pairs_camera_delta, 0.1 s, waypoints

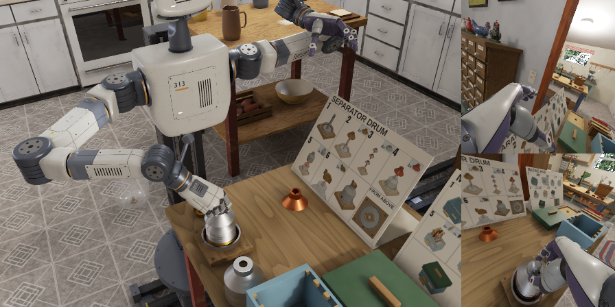R -32 145 1130, 24 55 80, 86 26 -44, 19, tips 16 23 124, 15 69 125, 7 45 63, -10 43 56, -22 42 51. L 285 -296 1168, 6 92 -39, -95 17 26, 96, tips 15 12 123, 21 -106 124, 4 -106 125, -13 -107 122, -28 -104 102. Camera 913, -5 -81 -58

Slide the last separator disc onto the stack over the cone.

R: position x=+0 y=+7 z=+5 rotation rx=-0.4 ry=+1.0 rz=-0.3 grip=-14 thumb thumb_x=+1 thumb_y=+10 thumb_z=-2 index index_x=+2 index_y=-7 index_z=-1 middle middle_x=+0 middle_y=+0 middle_z=+1 ring ring_x=+0 ring_y=+0 ring_z=+1 little little_x=+1 little_y=+0 little_z=+0 | L: position x=+0 y=+0 z=+1
